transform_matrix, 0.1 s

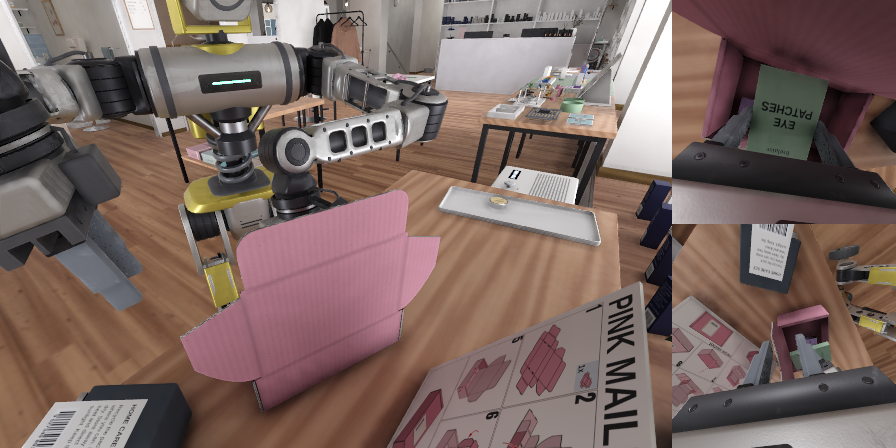R 505 -202 1046, -2 21 -98, -100 0 2, 33. L 447 6 897, 23 3 -97, 12 -99 0, 82. Base. Camera 787 -127 1231, -76 39 -52, 47 88 -3
right matrix: -0.003 -1.000 -0.018 0.505 -0.978 -0.001 0.209 -0.202 -0.209 0.018 -0.978 1.046; gripper: 0.033
left matrix: 0.966 0.116 0.232 0.447 0.112 -0.993 0.029 0.006 0.233 -0.002 -0.972 0.897; gripper: 0.082
base: 0.000 0.000 0.000

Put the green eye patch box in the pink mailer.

right matrix: -0.003 -1.000 -0.019 0.505 -0.978 -0.001 0.210 -0.202 -0.210 0.019 -0.978 1.046
left matrix: 0.970 0.029 0.240 0.453 0.029 -1.000 0.003 -0.045 0.240 0.004 -0.971 0.893
